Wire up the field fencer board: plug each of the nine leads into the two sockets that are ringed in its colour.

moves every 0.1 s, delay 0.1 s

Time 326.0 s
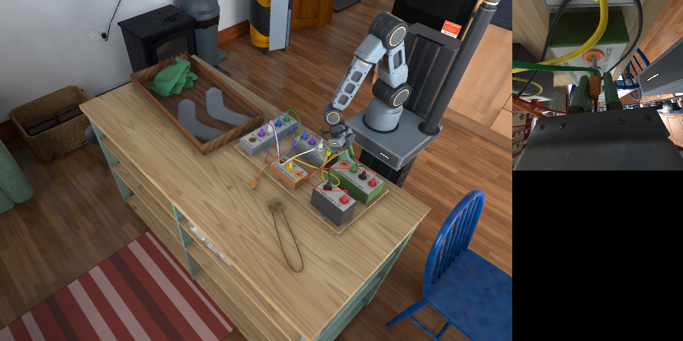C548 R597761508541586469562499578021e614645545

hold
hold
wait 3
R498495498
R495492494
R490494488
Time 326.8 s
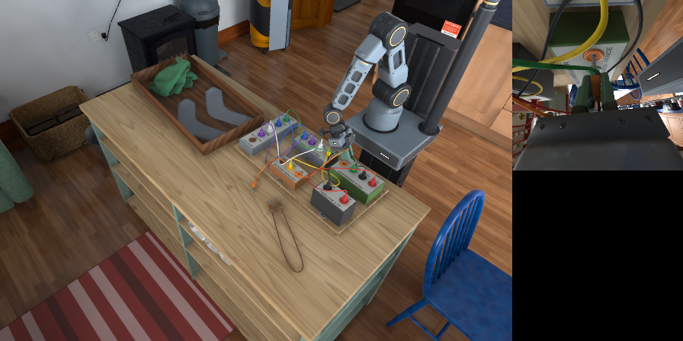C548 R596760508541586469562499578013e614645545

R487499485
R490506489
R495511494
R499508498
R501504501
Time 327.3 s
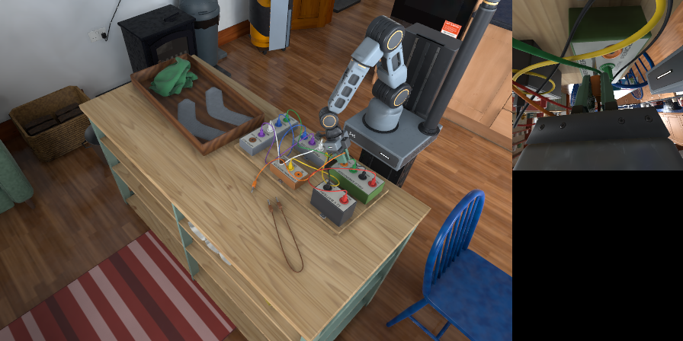C548 R592761503541586469562498578013e611647542

R505501504
R508500507
R510500508
R511500508500499500500
R510500508499496498500
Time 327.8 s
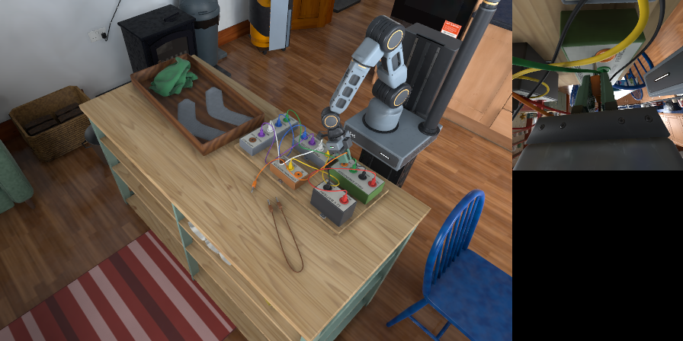C548 R595762505541586469562499578013e612647543

R508499508498492497500
R505499505498487495500
R502499502498485494500
R500499501497484494500
R500499502497484494500
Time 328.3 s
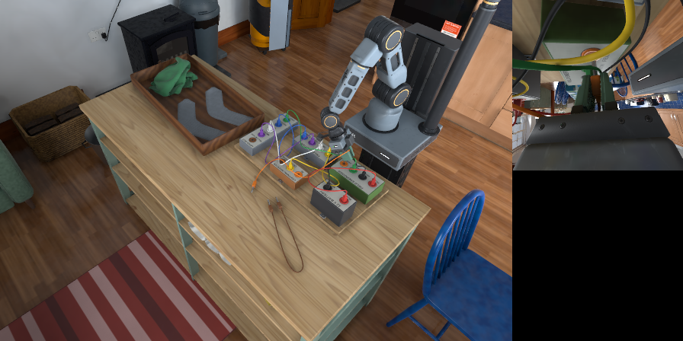C548 R598762508551582474548498588013e610648542

R500499502497484495500
R499499501498485495500
R499499501498488496500
R500500502498492497500
R500500501499496498500
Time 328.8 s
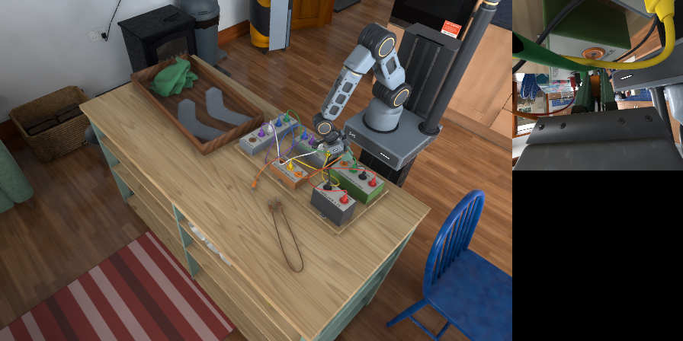C548 R598762508564576486522499598013e604651538

R499499501500498499500
R500499501
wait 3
R500500501
hold
R500501501
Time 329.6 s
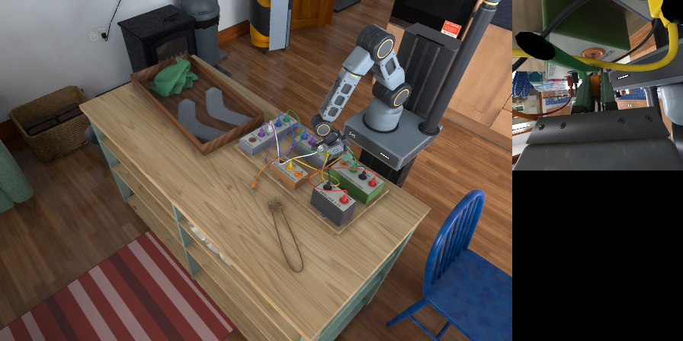C548 R598762509566574488518500598013e604652538

R500502501
R500506501
R500509501
R500507500
hold
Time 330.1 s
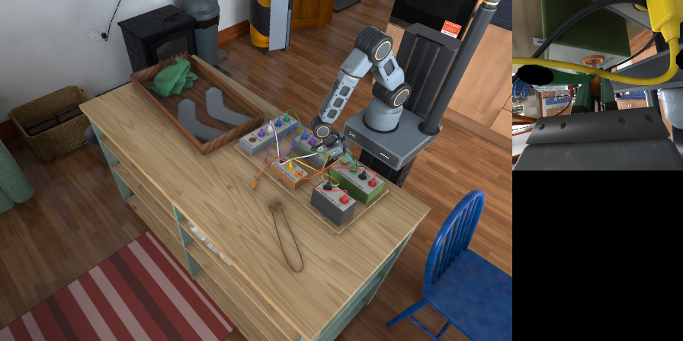C548 R598764509566574488518500598013e602653537

hold
R500506500
R500511500
R500509500
hold
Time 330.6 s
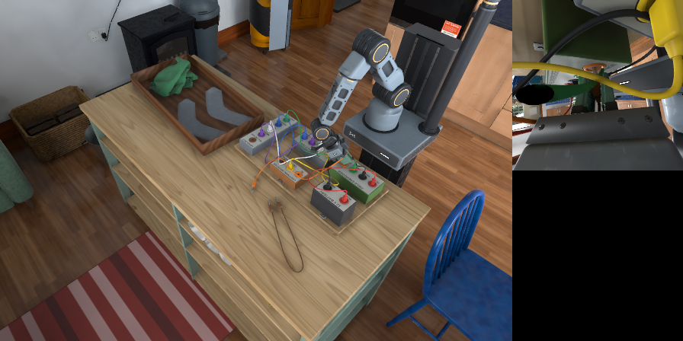C548 R598767509566574488518500598013e600655536

hold
R500501500
R500499500
R500498500
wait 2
R500499500
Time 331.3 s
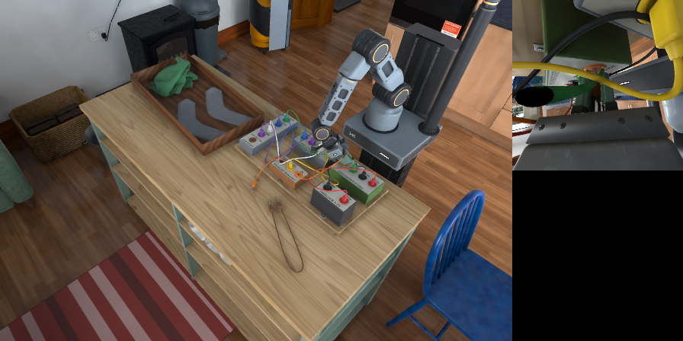C548 R598767509566574488518500598013e600655535

R500500500500500500510
R500500500500500500505
hold
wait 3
R500499500
R500493500
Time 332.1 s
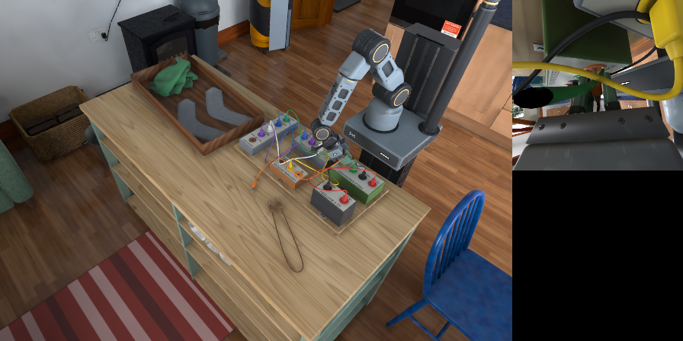C548 R598767509566574488518500598018e600655535

R500488500
R500491500
hold
hold
R500499500500499500482
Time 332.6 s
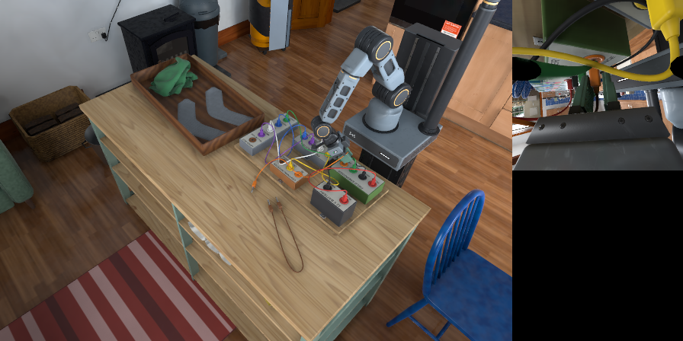C548 R598764509566574488518499598018e602653537

hold
hold
hold
hold
hold
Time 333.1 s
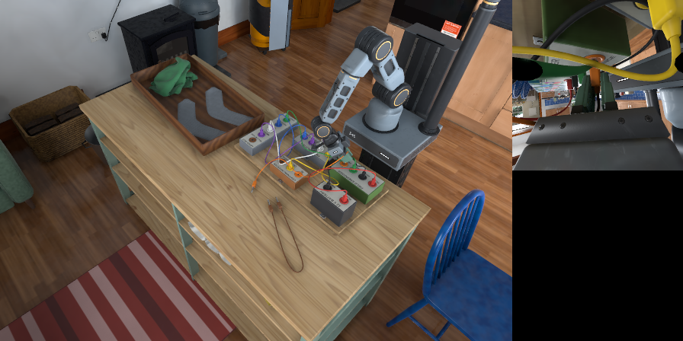C548 R598764509566574489517499598013e602653537

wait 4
R499498501
hold
hold
R500493501
R500488501500500500500
R500485501
R500486501
R499491501
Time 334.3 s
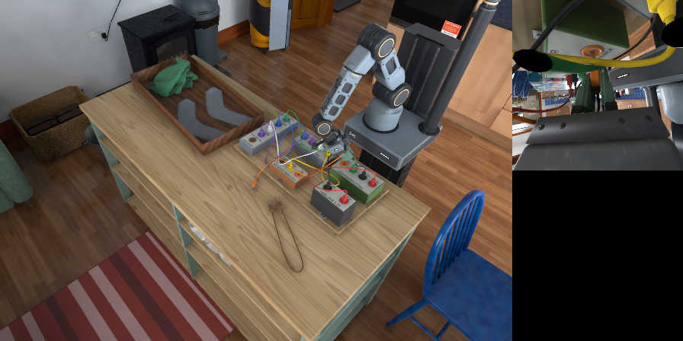C548 R598760509565575488518500598013e605651538

R499495501
R498498496
R498498491
R497499488
R497501488
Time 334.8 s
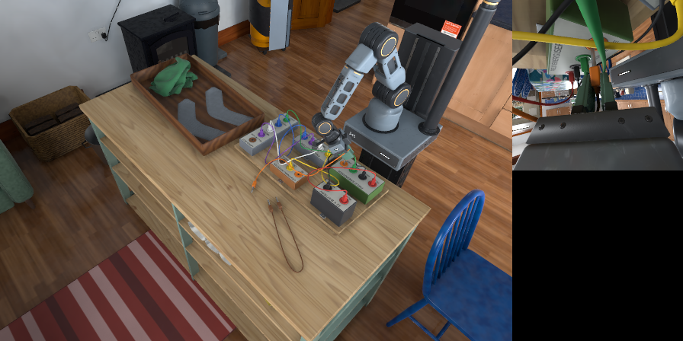C548 R598758506565575489517499598013e606651538

R498501491
hold
hold
hold
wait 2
R500501499
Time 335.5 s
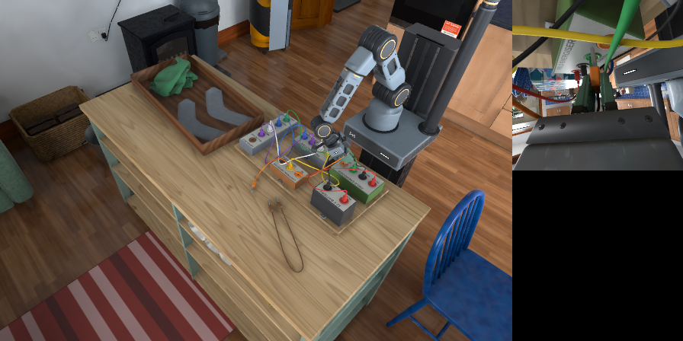C548 R597758503566574489517500598013e605652536

hold
hold
hold
R502500506
R503500512
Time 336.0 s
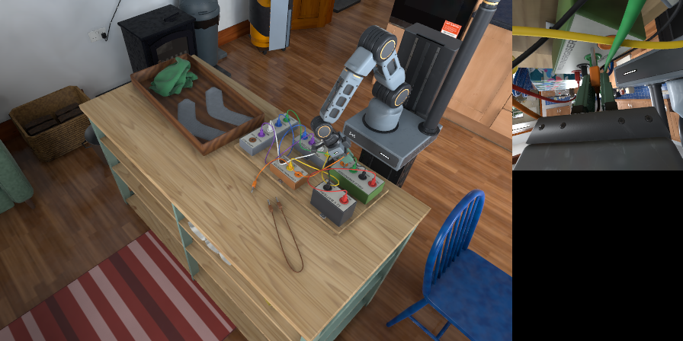C548 R597759503566574489517500598013e605652536

R503500515
R502500514
R501500508
hold
hold
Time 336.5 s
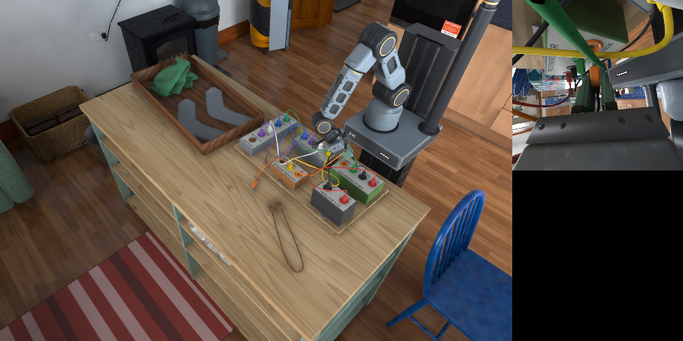C548 R598759509566574489518500598013e606651539

R500501500
R500506500
R500511500
R500508500
R500503500
hold
